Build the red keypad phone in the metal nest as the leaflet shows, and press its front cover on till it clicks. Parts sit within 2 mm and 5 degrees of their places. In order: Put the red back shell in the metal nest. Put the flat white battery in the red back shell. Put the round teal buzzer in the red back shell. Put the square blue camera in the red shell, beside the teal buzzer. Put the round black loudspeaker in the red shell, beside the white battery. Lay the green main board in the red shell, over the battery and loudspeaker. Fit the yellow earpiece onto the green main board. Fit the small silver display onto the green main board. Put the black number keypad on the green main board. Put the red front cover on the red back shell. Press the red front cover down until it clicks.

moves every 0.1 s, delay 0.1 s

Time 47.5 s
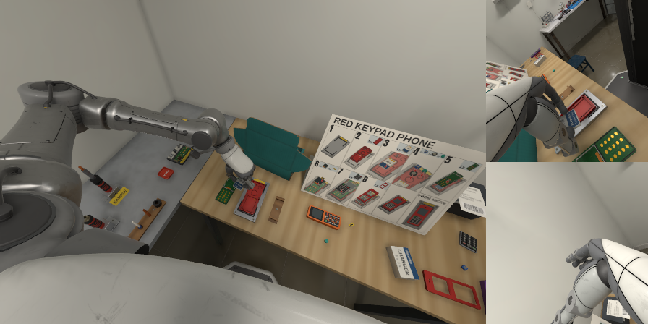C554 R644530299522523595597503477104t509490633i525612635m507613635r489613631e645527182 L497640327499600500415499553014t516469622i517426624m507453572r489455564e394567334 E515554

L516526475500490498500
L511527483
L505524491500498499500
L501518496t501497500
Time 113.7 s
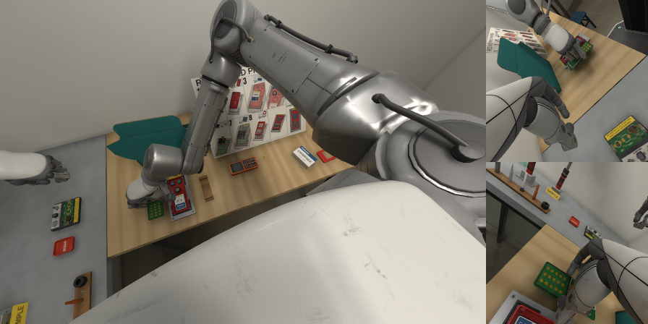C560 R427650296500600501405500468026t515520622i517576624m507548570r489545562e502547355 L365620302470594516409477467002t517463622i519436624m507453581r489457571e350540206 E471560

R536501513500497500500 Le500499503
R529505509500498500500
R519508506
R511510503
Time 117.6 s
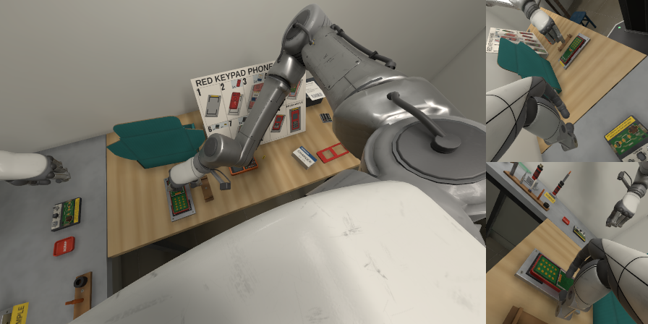C560 R454645309478597510406482472011t516530623i518569624m507547580r490543571e545559365 L365620302470594516409477467002t517463622i519436624m507453581r489457571e350539206 E471560

R562496531503523509500t500502499i500497499e587515478
R561498531500524504500t501506498i501495498m500500497r500500497e573500477
R561499532499525502500t500501500i500499500m500501500r499500500e565491476
R560500533498526500500t500503499i500497499m500500499r500500499e558487475
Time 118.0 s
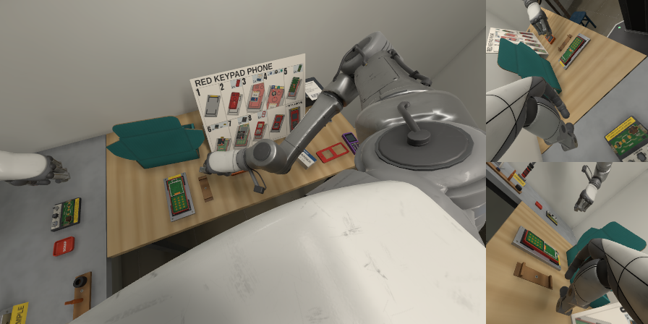C560 R478642323469592523405468501005t517535622i519566623m507547580r490543571e581566357 L365620302470594516409477467002t517463622i519436624m507453581r489457571e349539206 E471560

R560502533497525498500t500499501i499501501m500500502r500500502e550481476
R557503532492523494500e540472479
R552504531486520491500e529462484
R543505527483515489500
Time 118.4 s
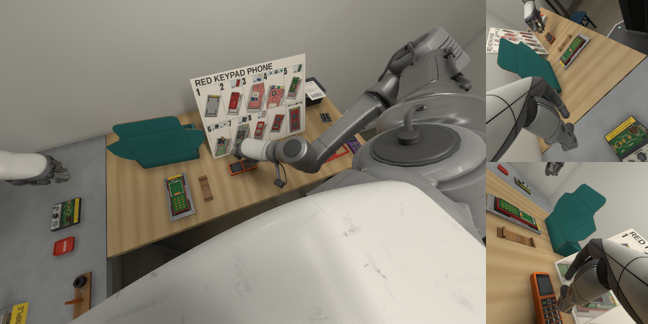C560 R502643337481595526411472536003t517536622i518565623m507547580r489543571e603558347 L365620302470594516409477467002t517463622i519436624m507453581r489457571e349540206 E471560

R534506522483510489500
R524507516486506492500
R517509511490503495500
R511508506494501497500
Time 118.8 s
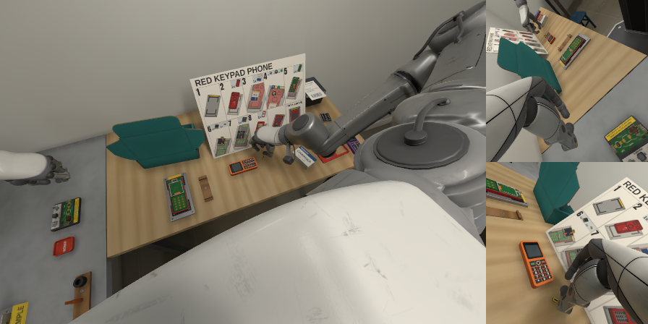C560 R518646345498600505416495553004t517536622i518565624m507547580r489543571e610544343 L365620302470594516409477467002t517463622i519436624m507453581r489457571e349540206 E471560

R505504502
hold
hold
hold
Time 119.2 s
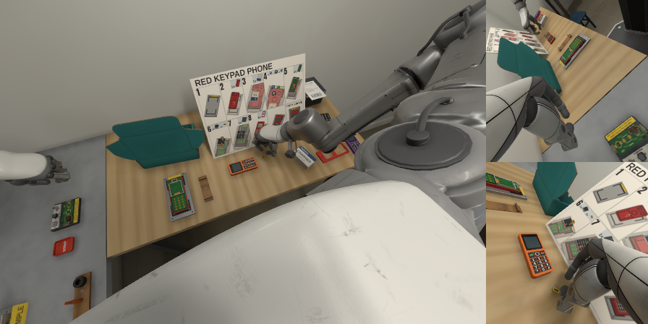C560 R521648347500600500416500554004t517536622i518565624m507547580r489543571e610543343 L365620302470594516409477467002t517463622i519436624m507453581r489457571e349539206 E471560

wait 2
R499500499
hold
R500499499
hold
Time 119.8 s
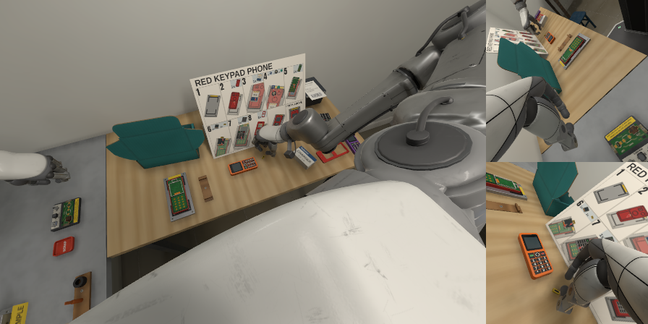C560 R520648347500600500416500554004t517536622i518565624m507547580r489543571e609543343 L365620302470594516409477467002t517463622i519436624m507453581r489457571e349539206 E471560

hold
R501503499
R501508499
R501512499
R500513499501499501500
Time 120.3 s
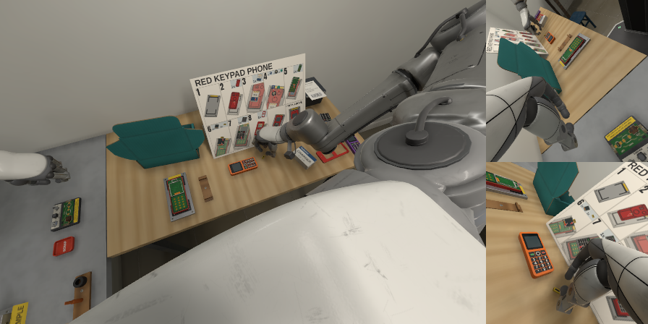C560 R520650347500600500416500554004t517536622i518565624m507547580r489543571e609544343 L365620302470594516409477467002t517463622i519436624m507453581r489457571e349539206 E471560

R500513499
R500513499
R501511499
R500507499e496503504
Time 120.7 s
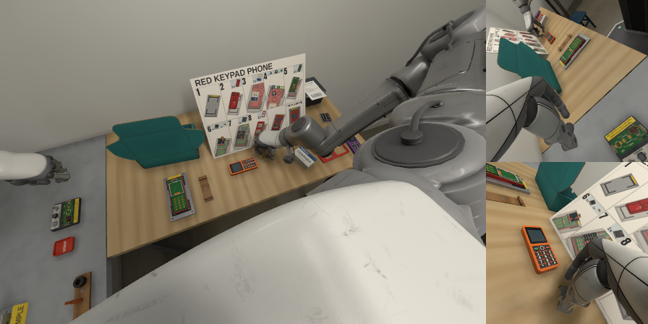C560 R520655347500600500416499554004t517536622i518565624m507547580r489543571e609549344 L365620302470594516409477467002t517463622i519436624m507453581r489457571e349539206 E471560

R501504499
R501502500
hold
R500500499
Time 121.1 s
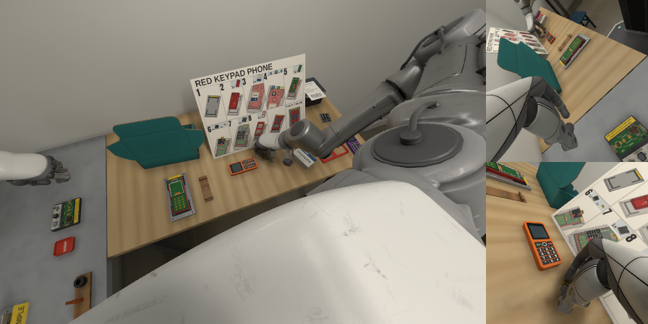C560 R520658347500600501416499554004t517536622i518565624m507547580r489543571e608551345 L365621302470594516409477467002t517463622i519436624m507453581r489457571e349540206 E471560

Rt500502500i500498500
Rt501505500i501495500
hold
Rt501505500i501495500
Rt501505500i500495500
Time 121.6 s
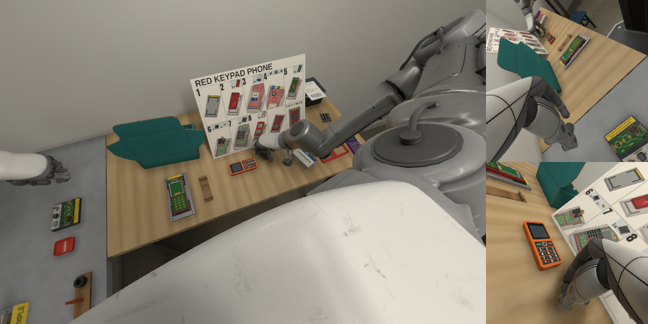C560 R520659347500600500416499554000t518540622i519561624m507547580r489543571e607551345 L365620302470594516409477467002t517463622i519436624m507453581r489457571e349540206 E471560

Rt501505500i500495500
Rt500501499i500499499
Rt500502499i500497498m500500498r500500498
Rm500500497r500500497
